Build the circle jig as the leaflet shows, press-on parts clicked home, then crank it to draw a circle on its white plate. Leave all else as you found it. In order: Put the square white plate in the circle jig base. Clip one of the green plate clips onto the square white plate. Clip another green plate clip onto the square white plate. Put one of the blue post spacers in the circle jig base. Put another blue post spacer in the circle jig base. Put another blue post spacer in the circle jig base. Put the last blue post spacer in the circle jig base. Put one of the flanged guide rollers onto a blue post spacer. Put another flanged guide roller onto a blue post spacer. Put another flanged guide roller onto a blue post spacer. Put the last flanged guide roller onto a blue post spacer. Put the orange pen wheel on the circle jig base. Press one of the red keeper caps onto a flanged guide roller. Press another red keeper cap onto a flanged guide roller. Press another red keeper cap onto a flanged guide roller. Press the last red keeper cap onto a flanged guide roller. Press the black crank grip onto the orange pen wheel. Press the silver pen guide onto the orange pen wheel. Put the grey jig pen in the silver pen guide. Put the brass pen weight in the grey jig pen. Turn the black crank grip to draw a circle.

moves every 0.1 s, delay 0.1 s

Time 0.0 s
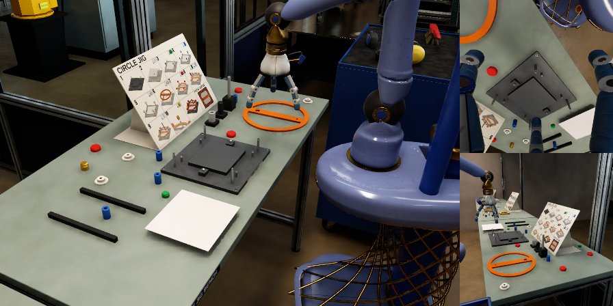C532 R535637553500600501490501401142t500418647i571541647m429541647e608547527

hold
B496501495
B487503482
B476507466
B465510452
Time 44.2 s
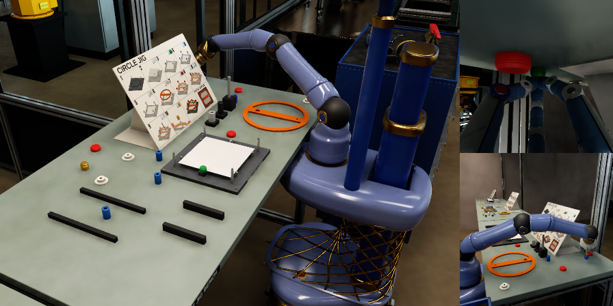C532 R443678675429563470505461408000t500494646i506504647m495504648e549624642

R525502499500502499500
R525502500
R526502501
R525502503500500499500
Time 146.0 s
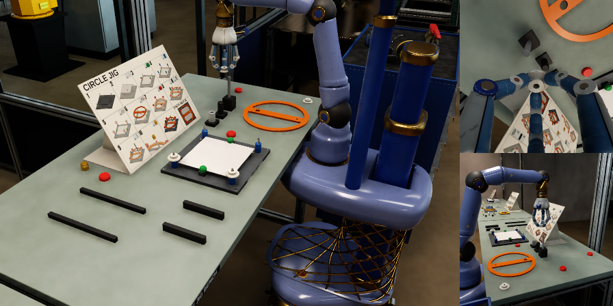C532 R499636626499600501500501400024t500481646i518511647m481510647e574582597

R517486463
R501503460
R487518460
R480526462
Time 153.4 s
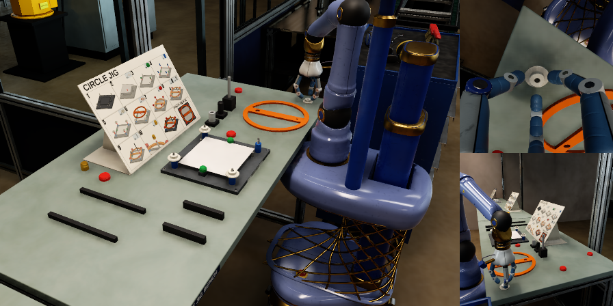C532 R583678651500600500455500410037t500473646i523513646m477513647e595579579

R500510500
R500503500
Rt500502500i498499500m502499500
Rt500508500i493496500m506496500
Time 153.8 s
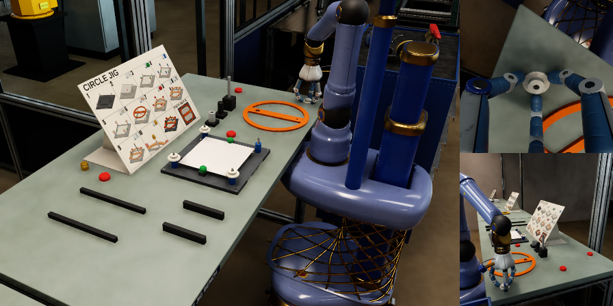C532 R583681650500600500455501410036t500474646i523513646m478513646e594579580

Rt500507500i495497500m505497500
Rt500505498i493496497m507496497
Ri495497497
hold
Rt500504499i493496498m507496498
Rt500504500i492496498m508496498
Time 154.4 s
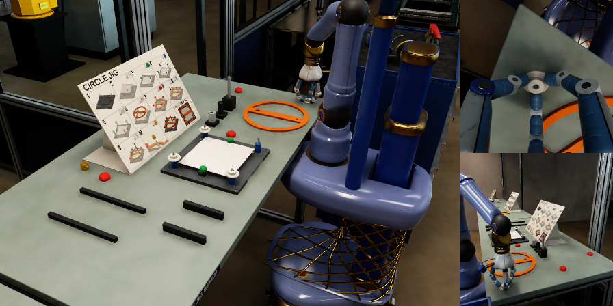C532 R583681650500600500455501410025t500481645i518510645m482510645e594579580

Rt500505499i491495497m509495497
R500501500t500506498i490495496m511494496
R497494497i489494495m512494495
R492486493t500507497i488493494m513493494
R483482484500501500500t500508496i487493493m514493493
R474483476t500509496i485492493m515492493
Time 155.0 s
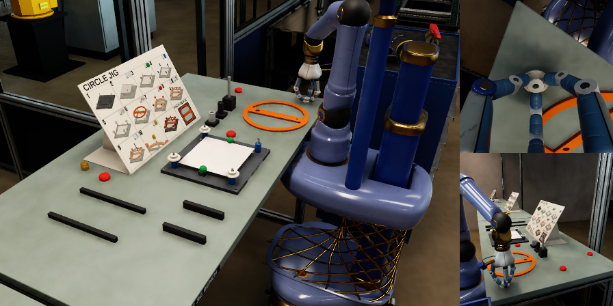C532 R581678649501600500455501411024t500481645i518510646m482510646e595579577

R468483470t500510496i484492492m516491492
R464481466e506504475
R463480465t500512495i482491491m518490490
R462481465499501501500t500513494i482490490m519490489
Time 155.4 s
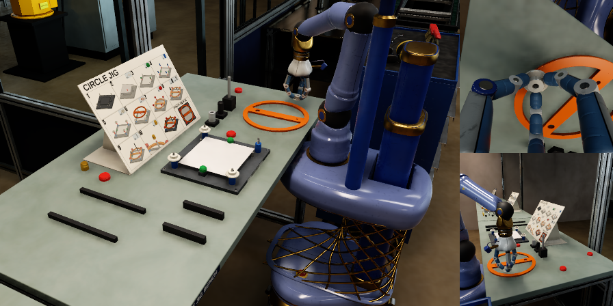C532 R568670636501600501455502411024t500481645i518509646m482510646e598580566

R462481465i481490489
R463481464t500514493i480489488m521489488
R464482463t500515492i479488487m522488487
R465484461499501500500t500516492i478488486m523488486e506501501
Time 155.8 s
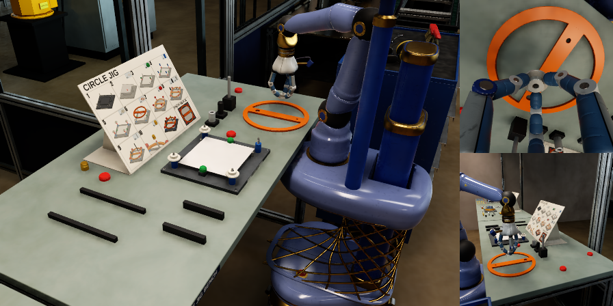C532 R551662621501600502454502411024t500481645i518509646m482510646e602582559

R469488457t500517491i477487485m523487485
R474493453i476487484m524486484
R480498450498501501500t500518491i475486484m525486484
R485503448
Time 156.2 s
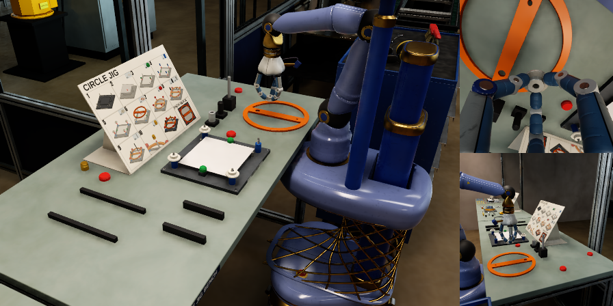C532 R537657602501600502453502412024t500481645i518509646m482510646e605583558

R487506447e510502500
R488507446
R489507447
R489506447499501501500
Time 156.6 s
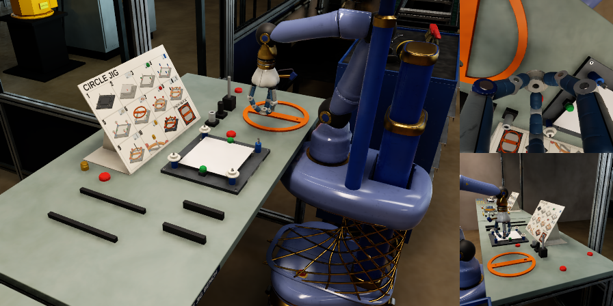C532 R531659579501600501452502412024t500481645i518509646m482510646e608584557

R490506450
R491506455e491498501
R492505463498500500500e490498501
R494503471
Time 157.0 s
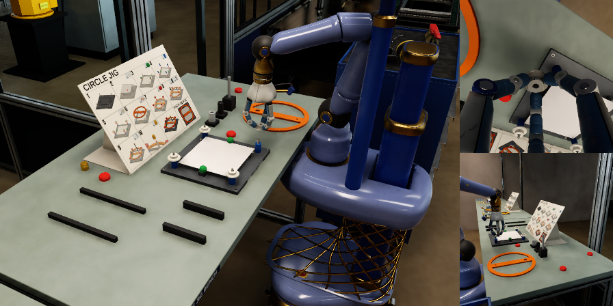C532 R526662557500600502451502413024t500481645i518509646m482510646e606584557

R496501483
hold
hold
R500500500
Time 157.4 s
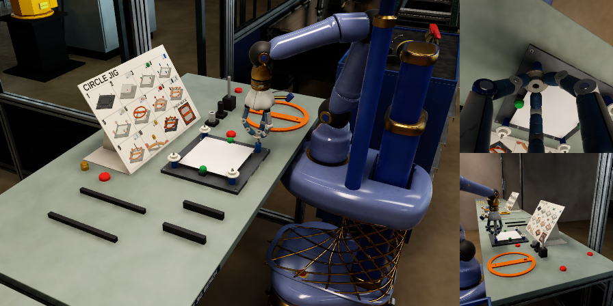C532 R525663549500600501451501413024t500481645i518509646m482510646e604583558

hold
R499502499
R499503499
R499504500
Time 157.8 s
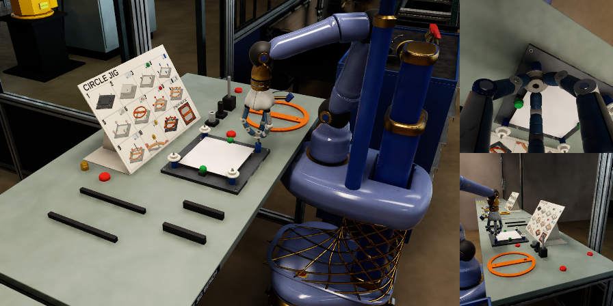C532 R525663549500600500451500413024t500481645i518509646m482510646e603583558

R500504500
R500505500
R500507500
R500509500
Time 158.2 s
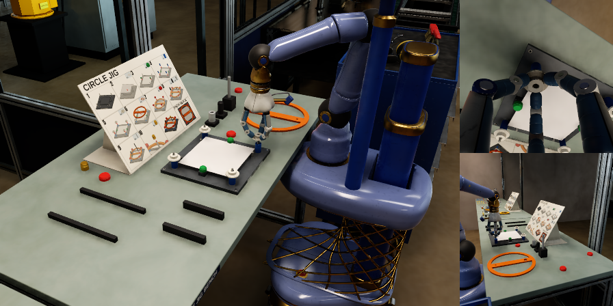C532 R524665549500600500451500413024t500481645i518509646m482510646e603583559

R500510500
R500508500
R500505500
hold
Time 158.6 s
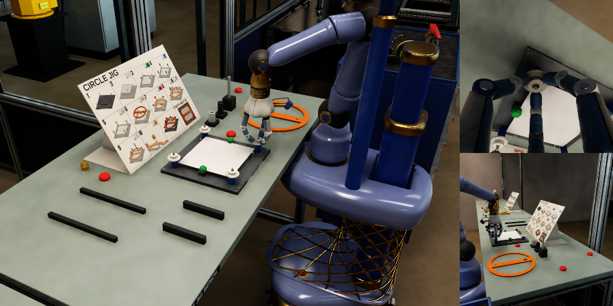C532 R524669549500600500451500413024t500481645i518509646m482510646e601582560

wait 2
Rt500516492i477488486m523487486
Rt500507496i488494493m512493493
Rt500497500i500501499m500501499
Rt500493501i505504500m495504500
Rt500492502i506505501m494504501
hold
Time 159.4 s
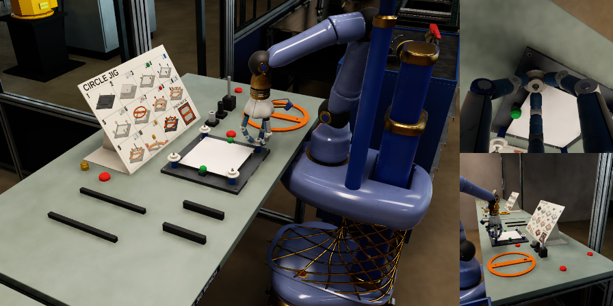C532 R524670549500600500451500413026t500479645i518510645m482510646e601582560

Rt500498501i502501501m498501501
hold
R501496506t500495500i504502500m496503500
R504489516t500489500i509505500m491505500
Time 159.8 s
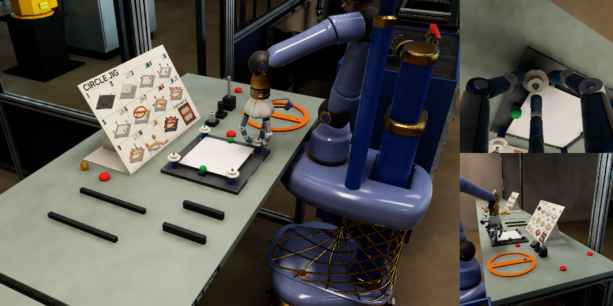C532 R524670549500600500451500413038t500473647i523514647m477513647e601582560

R508488528500499500500t500485500i514508500m486508500
R512496539t500486500i513507500m487507500e514504493
R514502546501498499500e511503494
R515504548501498499500e508502497
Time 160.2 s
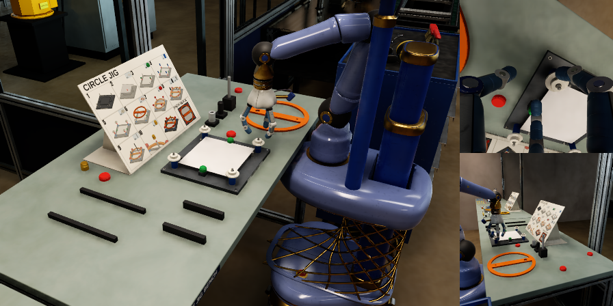C532 R528666560500600499452499412065t500459647i535520647m465520647e607584557

R515504549e505501499
R515504549501499500500e501500501
R514504549501498500500e498499503
R514503549501498500500e495498505
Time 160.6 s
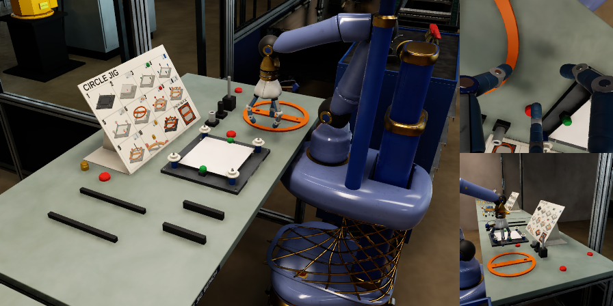C532 R534668581500600499454499411073t500455647i539522647m461522647e609584557

R514503548e492497507
R514504546502498499500e490496509
R513504542e490496510
R511503537e490496510
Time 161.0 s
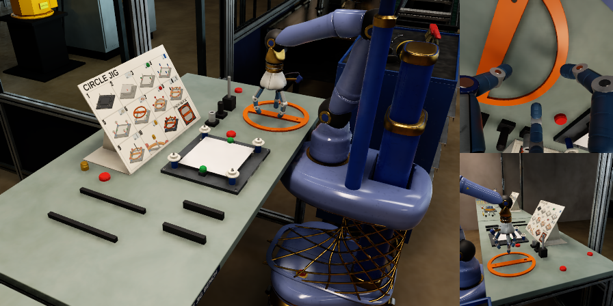C532 R541669602500600499457499410074t500455647i539522647m461522647e606583561

R508502526501499500500
R503501512
hold
hold
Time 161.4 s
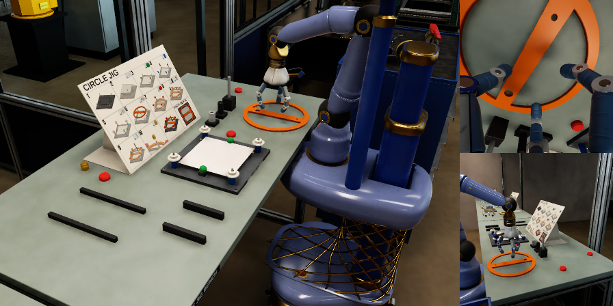C532 R544670613500600499458499409074t500455647i539522647m461522647e603581564

hold
R502508502501501500500
R503516503501502501500
R502519503501502501500
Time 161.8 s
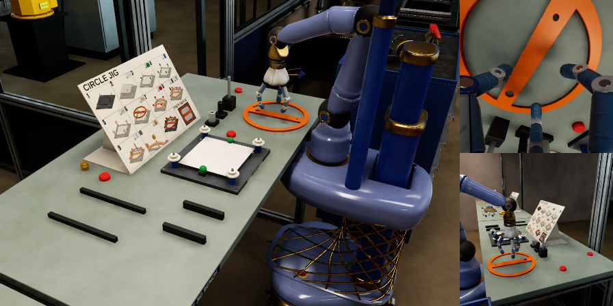C532 R545672614500600500458500409074t500455647i539522647m461522647e603581564

R502519502
R501517501500501500500
R501513501
R500507500
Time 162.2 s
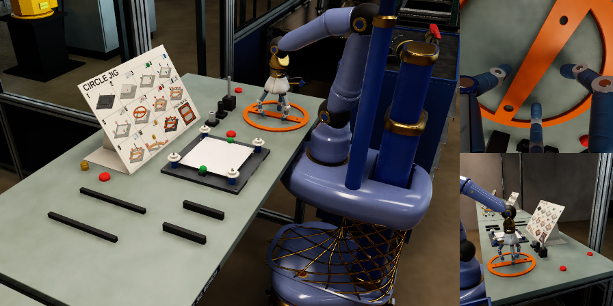C532 R545680615499600501456500410074t500455647i539522647m461522647e601580567

hold
R500502500t500506500i496498501m505498500
hold
Ri496498500
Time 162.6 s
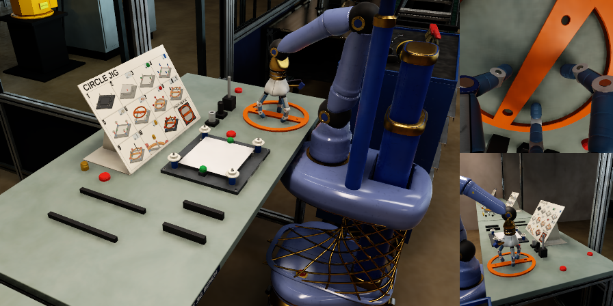C532 R545681615499600501455500410071t500457647i539522647m462522647e600580568

Rt500506500i495498500m505497500
Rt500506500m505497500
Rt500506500i496498500
Rt500503500i496497500m505497500
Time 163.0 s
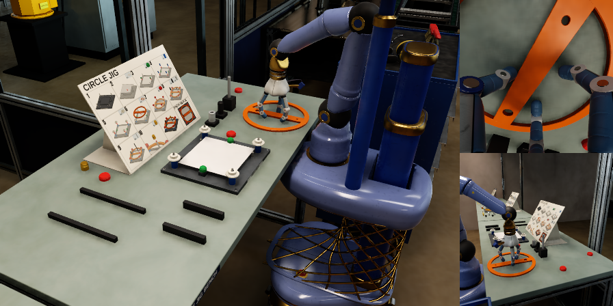C532 R545681615499600501455500410062t500462647i536521647m468519647e600580568

Rt500501499i496497500m505497500
Ri496497500m505497500
Ri496498500m505497500
Rm505497500
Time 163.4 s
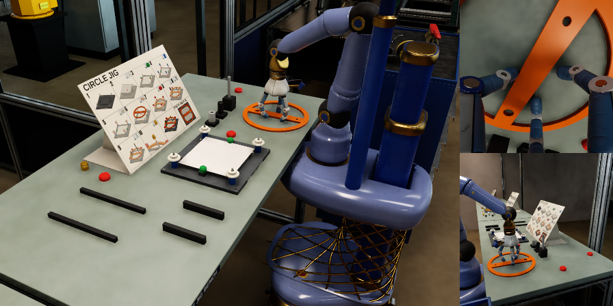C532 R545681615499600501455500410056t500463647i534519646m472516647e600580568

Ri496498500m505497500
Ri496498500m505497500
Ri496498500m505497500
Ri496498500m505497500
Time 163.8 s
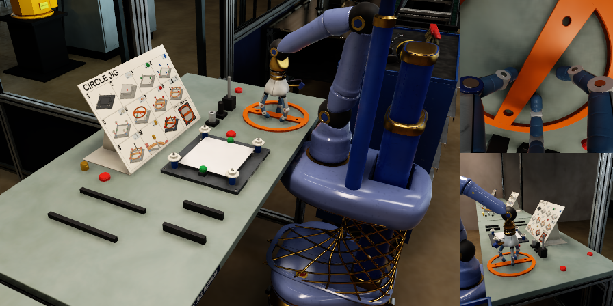C532 R545681615499600500455500410051t500463646i533519646m477513647e600580568

Ri500501500m505497500
Ri500501500m504497500
Rm505497500
hold
Rm505497500
Rm505496500
hold
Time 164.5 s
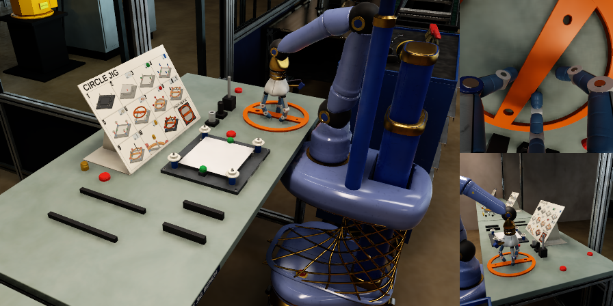C532 R545681615499600501456500410047t500463646i533519646m484511647e600580568

Rm505496499
Rt500500501m505496499
Rt500501500m505496499
Rt500501500m505496500
hold
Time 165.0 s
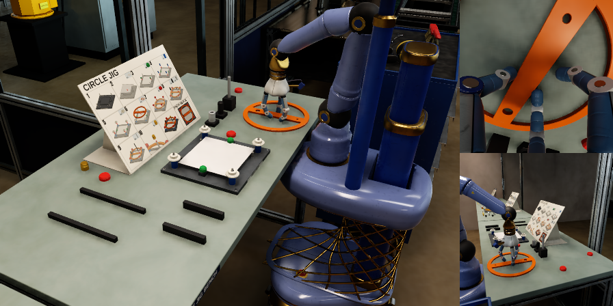C532 R545681615499600501455500410045t500462647i532519646m487509647e600580567

R501502500500500500500m505496500
Rm505495499
Rm505495499
Rm506495499
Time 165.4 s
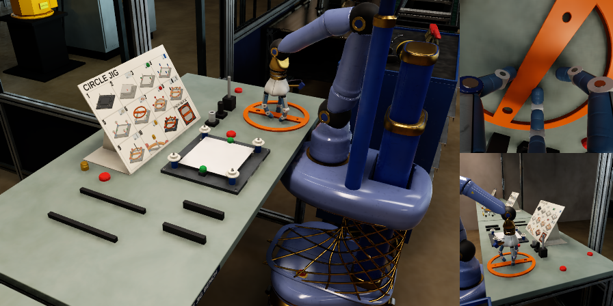C532 R545681615498600501456500410043t500461647i532519646m490508648e601580567

Rm505495499
Rt500506499i494496499m506494496
Rt500519494i480488493m519486485
Rt500530489i468481484m529480473
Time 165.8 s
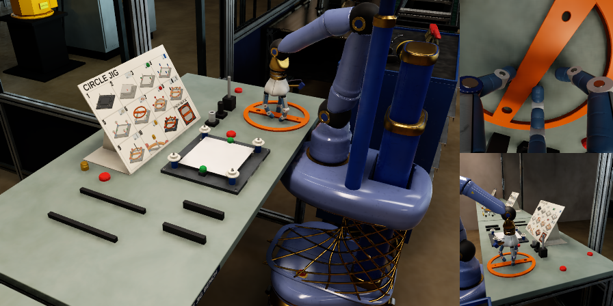C532 R545681615498600501456500410039t500461647i530518646m494507647e601580567

Rt500533486i469482481m529479470
Rt500532487i479488487m522477475
hold
hold
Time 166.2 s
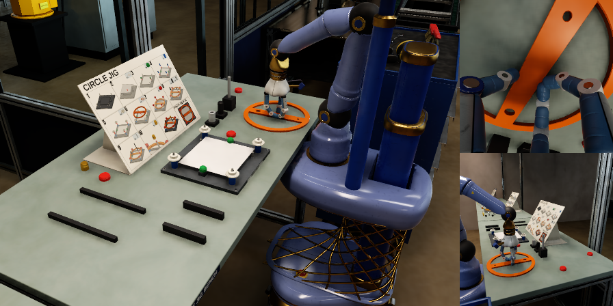C532 R545681615499600501455501411025t500466645i515509641m505509642e600580567

R500497499t500527489i481488488m520476475
R499492499
R496486496t500523490i480492488m521477474
R492484491500501500500i492502498m517474476
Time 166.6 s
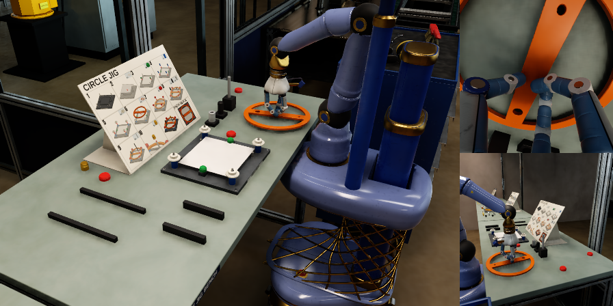C532 R545679615499600501455501411014t500477643i503495631m513509638e601581566

R486487485500503500500t500516493i496505505m515480480
R482489480499504500500i498506507
R486493485499503500500t500491506i517517520m485500508
R494498494t500495506i516516520
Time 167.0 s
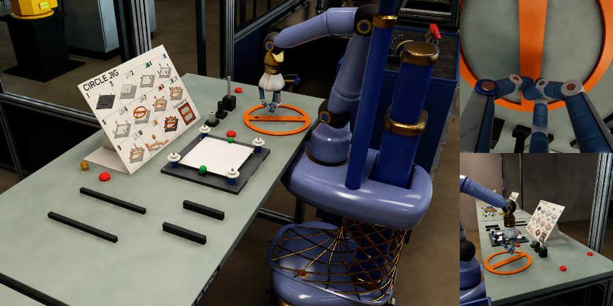C532 R539673608499600502451501413006t500487641i497491627m511501639e603581565

Rt500494507i515516519
Rt500462504i509511511
R500500500500500500500t500448500i499503503
Ri496499500
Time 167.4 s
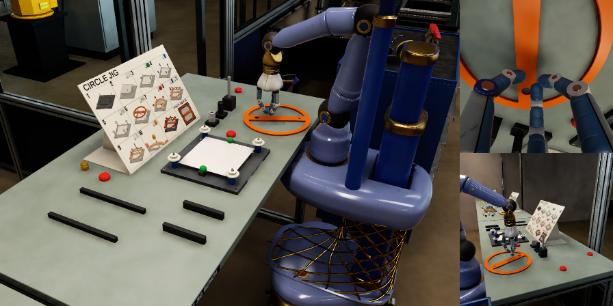C532 R538673607499600501451500413020t500463651i511506647m496503646e602581565

Rt500480496i495498500
Rt500500498i495497500m501500500
Rt500509499i495497499
Rt500512500i495497499
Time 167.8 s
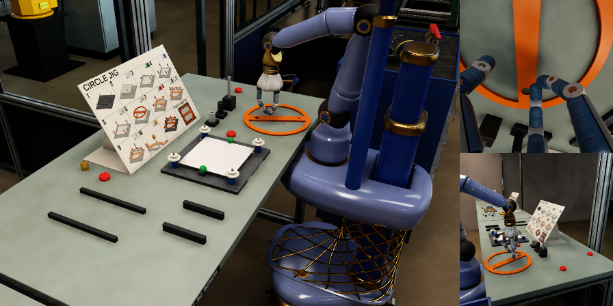C532 R538673607499600501451501413038t500434647i508504648m495502647e602581565

Rt500511500
Rt500509500
Rt500506500
Rt500505500
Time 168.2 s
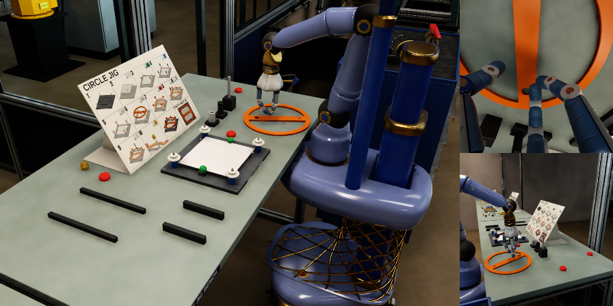C532 R538673607499600501451501413029t500447647i507503648m494502647e602581565

Rt500505500
Rt500505500
Rt500505500
Rt500505500
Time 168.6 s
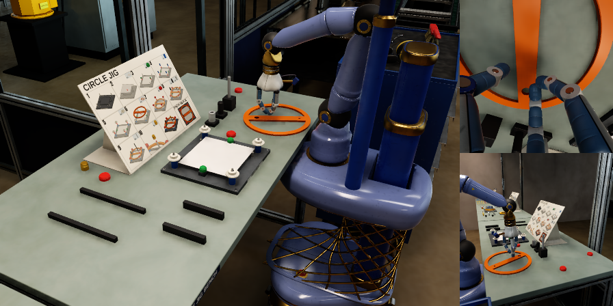C532 R538673607499600501451501413025t500452647i507503648m494502647e602581565

Rt500505500
Rt500505500
Rt500505500
Rt500505500
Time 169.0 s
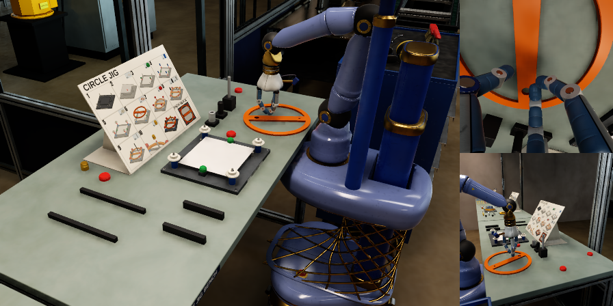C532 R538673607499600501451501413021t500458647i507503648m494502647e602581565

Rt500505500
Rt500505500
Rt500505500
Rt500505500
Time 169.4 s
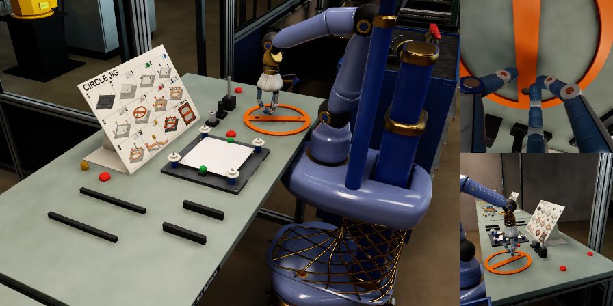C532 R538673607499600501451501413017t500464647i507503648m494502647e602581565

Rt500505500
Rt500505500
Rt500505500
Rt500506500
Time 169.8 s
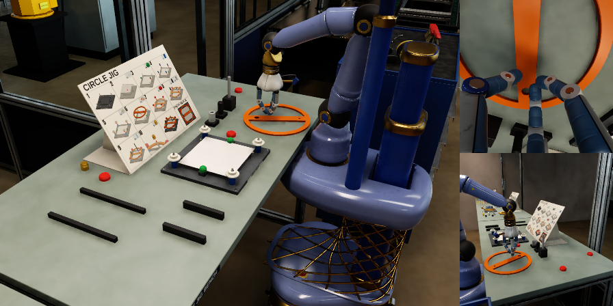C532 R538673607499600501451501413013t500470647i507503648m494502647e602581565

Rt500506500
Rt500506500
Rt500506500
Rt500506500
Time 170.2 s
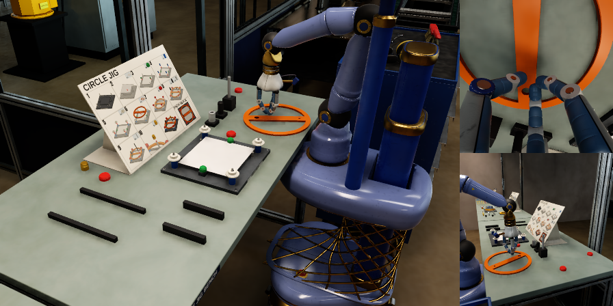C532 R538673607499600501451501413008t500477647i507503648m494502647e602581565

Rt500506500
Rt500506500
Rt500506500
R501499500500498500500t500502500i505503499m494505500
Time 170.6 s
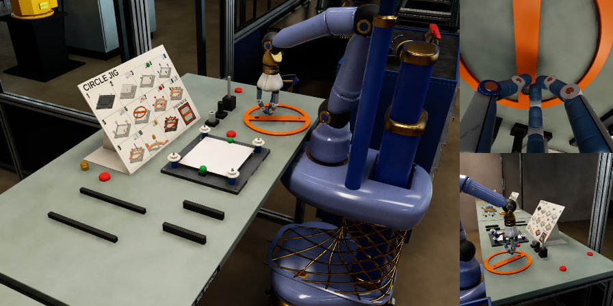C532 R538673607499600501451501413003t500485647i507503648m494502647e602581565

R506499501500490500500t500495500i510506499m489508500
R512499502500483500500t500488500i514509499m485510500
R514498503500480499500t500484500i517510500m483511500
R513498503500479499500t500482500i517510500m483510500
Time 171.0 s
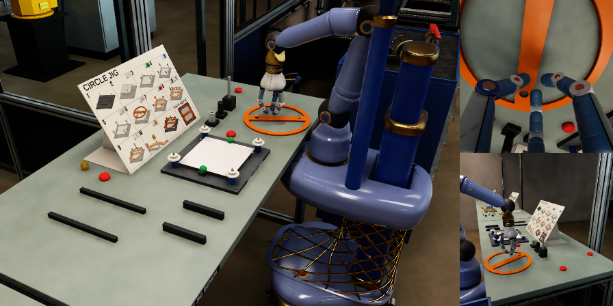C532 R541673608499600501467501406023t500479647i516509647m483509647e604581564

R513499503500479499500t500482500i517510500m483510500
R512498502500482499500t500484500i515509500m485509500
R507499501500490500500
R502500501
